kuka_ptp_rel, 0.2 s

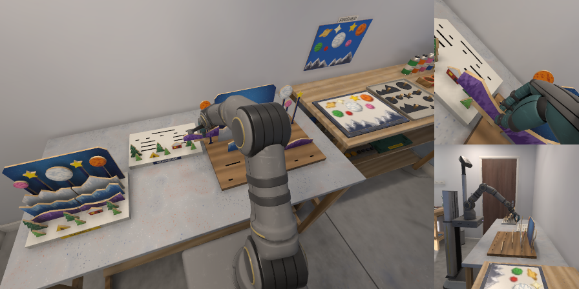R joints 8 34 9 97 -21 13 19, 598 6 146, 0 0 -100, 100 -3 0, 2, tips 13 33 105, 18 47 105, 4 47 106. Torso joints 591. Base. Head -18 49. Camera 14 134 760, 62 -20 -75, -31 -95 0

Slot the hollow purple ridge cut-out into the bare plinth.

PTP_REL {A1 -6.14, A2 5.86, A3 -2.22, A4 -10.97, A5 -0.15, A6 5.39, A7 3.52}
GRIP(0.0)
